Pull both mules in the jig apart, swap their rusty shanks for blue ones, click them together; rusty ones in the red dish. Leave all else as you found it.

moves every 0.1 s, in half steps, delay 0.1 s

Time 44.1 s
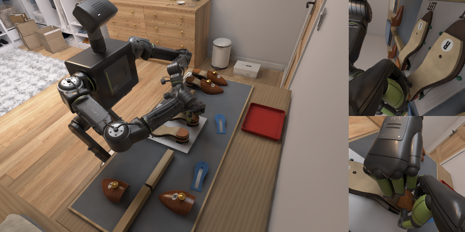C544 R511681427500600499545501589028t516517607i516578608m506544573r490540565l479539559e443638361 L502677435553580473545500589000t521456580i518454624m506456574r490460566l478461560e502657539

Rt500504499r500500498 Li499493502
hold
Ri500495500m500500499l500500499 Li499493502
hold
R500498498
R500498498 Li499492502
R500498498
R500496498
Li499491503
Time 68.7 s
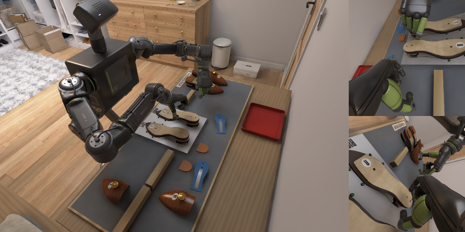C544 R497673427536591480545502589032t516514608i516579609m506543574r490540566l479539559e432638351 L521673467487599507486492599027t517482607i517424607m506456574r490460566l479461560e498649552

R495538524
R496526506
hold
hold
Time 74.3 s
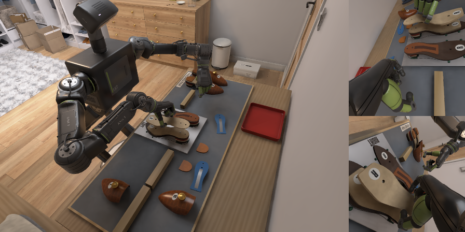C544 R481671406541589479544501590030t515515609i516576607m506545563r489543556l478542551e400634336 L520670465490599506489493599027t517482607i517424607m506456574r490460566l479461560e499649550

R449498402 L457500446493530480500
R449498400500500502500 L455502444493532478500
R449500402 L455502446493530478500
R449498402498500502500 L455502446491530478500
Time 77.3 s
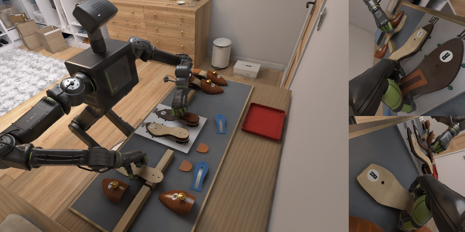C544 R455689357539589479544502590030t514514609i516576606m506545563r489543556l478542551e356628340 L499684435528595487545499589027t517482606i517424607m506456575r490460566l479461560e501662532

hold
hold
Rt502513497 Lt500496500i500505500
Lt500495500
Li500505500
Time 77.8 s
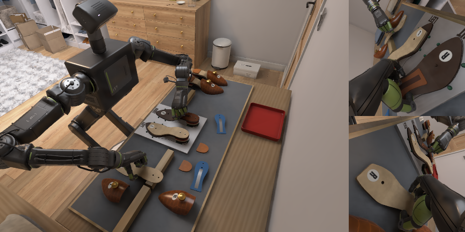C544 R455689357539589479544502590030t515514609i516575606m506545563r489543556l478542551e356628340 L499684435528595487545499589026t516482606i517425607m506456575r490460566l479461560e501662532

R500498502
Lt500501500l500500499
Lt500498499i500504499m500500498r500499498l500500498
Lm500500497r500500497l501500497
Lt500496499m500500497r500500497
Li500504499m500500497r500500497l501500497
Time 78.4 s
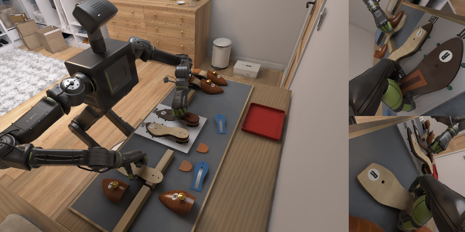C544 R455689357539589479544502590031t515514609i516575606m506545563r489543556l478542551e356628340 L499684435528595487545499589022t516480606i517428607m506456572r490460564l479461558e501663532

Lt501496499i501505499m500500497r500500497
Lt501494498i501507498m500500497r500500497l500500498
Lm500500497r500500497l500499498
hold
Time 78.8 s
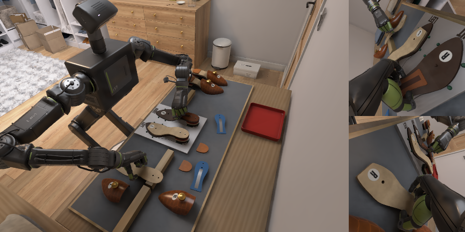C544 R455689357539589479544502590031t515514609i516576606m506545563r489543556l478542551e356628340 L499684435528595487545499589022t517479606i517428607m506456567r490460560l479460554e501663532

L500502502m500500497r500499497l500499498
hold
Lm500500497l500499498
hold
L500498502t500492498i501509497m500499498r500499499l500499499
Lt501489497i502512496
Lm500499500r499498500
Lt500487496i502513495
L500496502t501488497i502512496r500499500
L500490502t500493498i501508498m500500499r500499499
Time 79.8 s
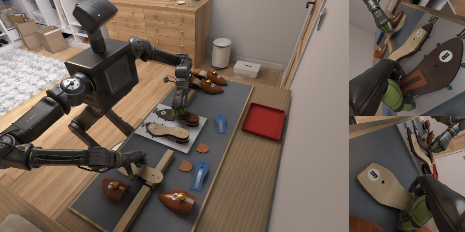C544 R455689357539589479544502590031t515514609i516576606m506545563r489543556l478542551e356628340 L499684435528595487545499589022t517479607i517429608m506455564r490457557l478458551e501662532

L500486502498500498500
L500484502496500492500
L498482502493500488500
L498484502491500484500
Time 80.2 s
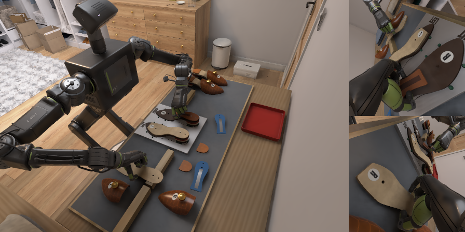C544 R455689357539589479544502590031t515514609i516576606m506545563r489543556l478542551e356628340 L499682435531594485545499589022t517479607i517429608m506455563r490457556l478458551e502662532

L498488504491500484500
L496494504496500490500
hold
hold
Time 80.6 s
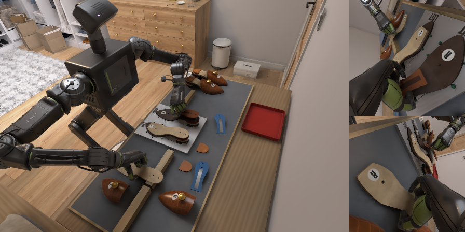C544 R455689357539589479544502590031t515514609i516576606m506545563r489543556l478542551e356628340 L498680435539590481545499589022t517479607i517429608m506455563r490457556l478458551e501662534

hold
Rt500508498i501494498 L502476502
Rt500501500i500499500 L508454502498498500500
Rt499499502i500502500 L530448499496488502500
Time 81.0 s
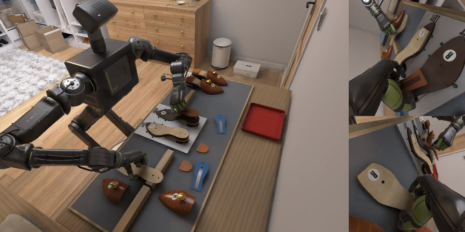C544 R455689357539589479544502590031t515514609i516576606m506545563r489543556l478542551e356628340 L499676435539590481544499590022t517479607i517429608m506455563r490457556l478458551e502661533

Rt499496507i499504504 L556456497494476504500
Rt500496506 L576474496490468504500
R500494502t499498504i499503505m500500501 L584490494488466505500
R500478502t501500499i500503504m500499503r500499502l500499502 L586500494490464504500t500492497i501508497
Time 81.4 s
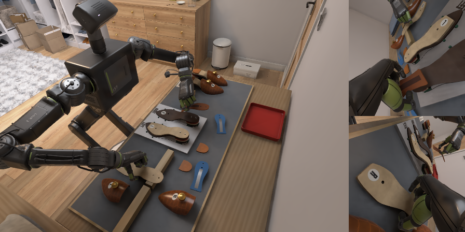C544 R455689357539589479544502590037t514510616i515580611m506545563r489543556l478542551e356628340 L514669434539591484524507597022t517479607i517429608m506455563r490457556l478458551e504658532

R500456504m500499507r501497504l500499503 L586498494490464504500t500490496i502510496
R505432514t501500498i500502502m500499507r500498506l501498506 L586498496488464505500t500492497i502508497r500500499
R511420527m500500506r500499504l500499504 L586498496488464505500t500490497i502510496
R525436551m500500505l500500503 L586498496490464504500t500489496i501512495
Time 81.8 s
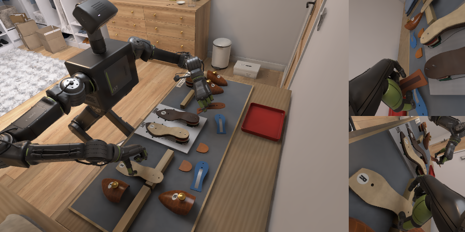C544 R456678358539589479544502590037t515511614i515583614m506543570r490540561l479540555e355627340 L530669433539591487500514599022t517479607i517429608m506455563r490457556l478458551e504659531

R538462576r500500502l500500502 L588496494490464502500t501487496i502513495
R546484590500500498500 L588498494488464503500t500486495i502514494
R549494594r500500502 L586498494488464505500t501484494i503516493
R547498596r500500502l500500501 L586498494490464504500
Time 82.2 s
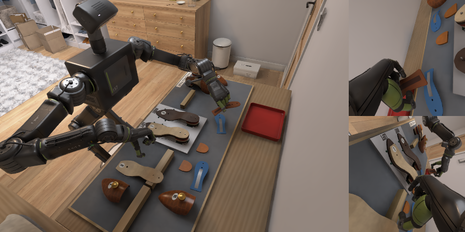C544 R466671376540589478544502590037t515511613i515583614m506543574r490540564l478540558e370631336 L552669431538592491470521593022t516479607i517429608m506455563r490457556l478458551e505660523

R545498596r500500502e600520491 L586496494490464502500
R545496594e608514499 L584496496488464503500
R547498594502500498500l501499501 L586496496488462503500
R542508586 L586498494490462504500
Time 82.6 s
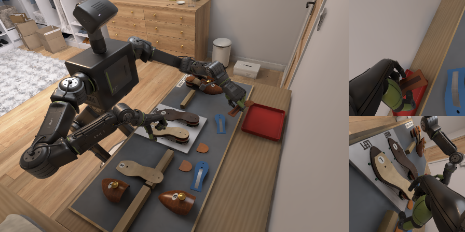C544 R475671394540589478544502590037t515511613i515583614m506543574r490540566l478540559e387634335 L568669430537593494448526581022t517479607i517429608m506455563r490457556l478458551e506659517

R536518574 L586494492490464504500
R522532547 L586494492488464503500
R509538522 L584496494490464502500
R498524506 L580506494490466502500
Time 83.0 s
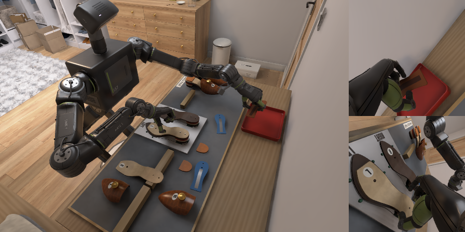C544 R482677407540589479544501590037t515511613i515583614m506543574r490540566l479539560e405640338 L587670429534594496427529562022t517479607i517429608m506455563r490457556l478458551e508655504

R496506502500500498500 L576516492490468502500
L558546495492476500500
L536576498496484500500
L516580501
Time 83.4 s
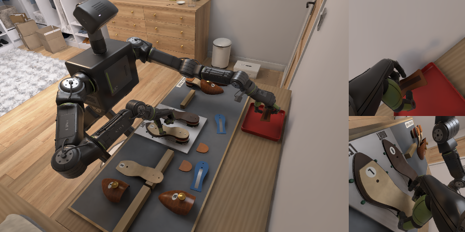C544 R482679407541589479545501590037t515511613i515583614m506543574r490540566l479539560e405642338 L602680427531595498415529543022t517479607i517429608m506455563r490457556l478458551e506647486

L504560500
R498498502 L498534500t501485495i502515494
Lt500490497i501510496l500500499
L496498502t500493498i501508497
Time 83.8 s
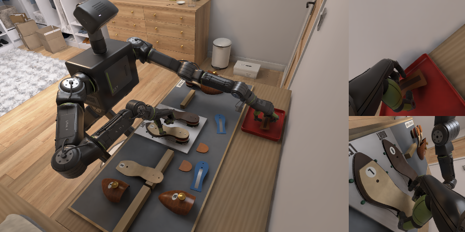C544 R482679407541589479544501590037t515511613i515583614m506543574r490540566l479539560e405642338 L603689427532595498414530542022t516479607i517429608m506455563r490457556l478458551e505648483

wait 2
Lt500493497
hold
L496496500
R498498500
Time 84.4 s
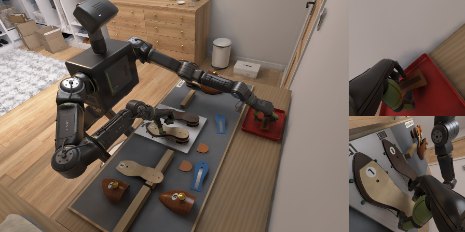C544 R482679407541589479544501590037t515511613i515583614m506543574r490540566l479539560e405642338 L603689427532595498414530542022t516479607i517429608m506455563r490457556l478458550e505648483

hold
L496496502
hold
hold
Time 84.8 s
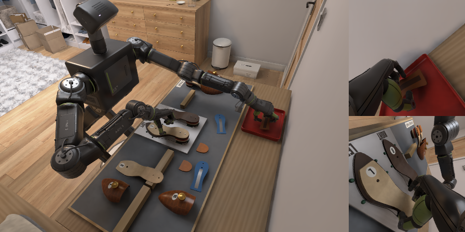C544 R482679407541589479544501590037t515511613i515583614m506543574r490540566l479539560e405642338 L603689427532595498414530542022t516479607i517429608m506455563r490457556l478458550e505648484

L496500502
L496504502
L498506502
L498506502
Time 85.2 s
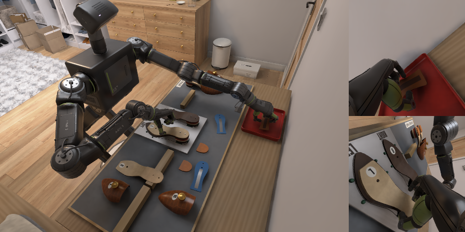C544 R482679407541589479544501590037t515511613i515583614m506543574r490540566l479539560e405642338 L603690427532595498414530542022t516479607i517429608m506455563r490457556l478458550e505649484

L498506502
L496508502
L496508502
L496508502
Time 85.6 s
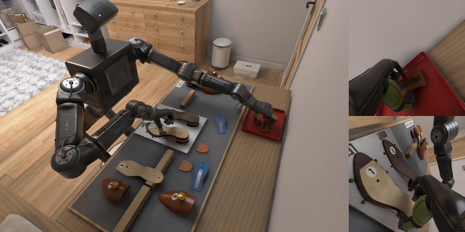C544 R482679407541589479544501590037t515511613i515583614m506543574r490540566l479539560e405642338 L603692427532595498414530542022t516479607i517429608m506455563r490457556l478458550e505649483

L498508502
L498496502t501492498i502510496l501500501
hold
hold
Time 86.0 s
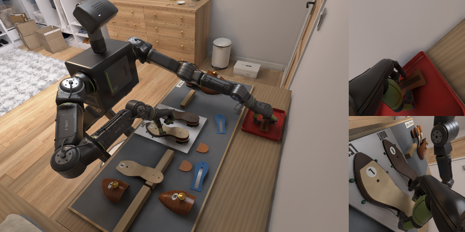C544 R482679407541589479544501590037t515511613i515583614m506543574r490540566l479539560e405642338 L603692427532595498414530542022t517479607i517428608m506455563r490457556l478458551e504649482

hold
hold
hold
R498512502 Lt500493498i501508497
R498524504500502500500
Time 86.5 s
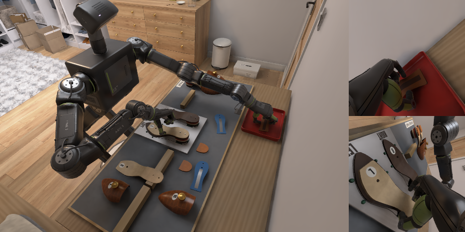C544 R482679407541589479544501590037t515511613i515583614m506543574r490540566l479539560e405642338 L603692427532595498414530542022t517479607i517429608m506455563r490457556l478458551e504649482

R496524504
R498518504
R498510502
hold
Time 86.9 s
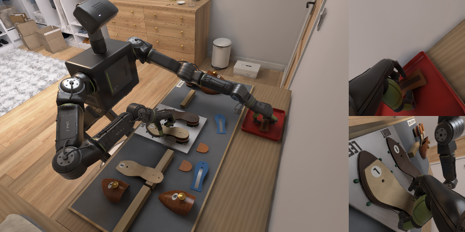C544 R482684407541589478545501589037t515511613i515583614m506543574r490540566l479539560e404645339 L603692427532595498414530542022t517479607i517429608m506455563r490457556l478458551e504649482

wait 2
Rt501505493i501495493
hold
Rt500504495i500497497
Rt500504498i499503503
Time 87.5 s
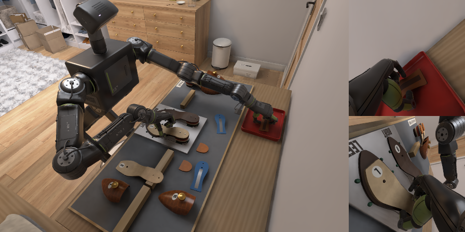C544 R482684407541589478545501589030t516516607i516578608m506543574r490540566l479539560e404645339 L603692427532595498414530542022t517479607i517429608m506455563r490457556l478458551e504649482

Rt500502500i500497499
Rt500504500i501494497m500500498r500500498l500500499
Ri501492496m500500497r500500497l500500498
Rt500505499i501494498m500500497l500500497
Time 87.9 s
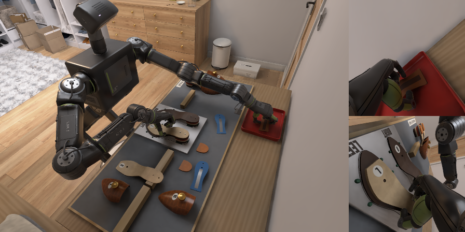C544 R482684407541589478545501589029t516516607i516578608m506543573r490540565l479539559e404645339 L603692427532595498414530542022t517479607i517429608m506455563r490457556l478458551e504649482

Ri501494498m500500497r500500497
Rt500507498i501493498m500500497l501501498
Ri501492498m500500497r500501498l501501498
hold
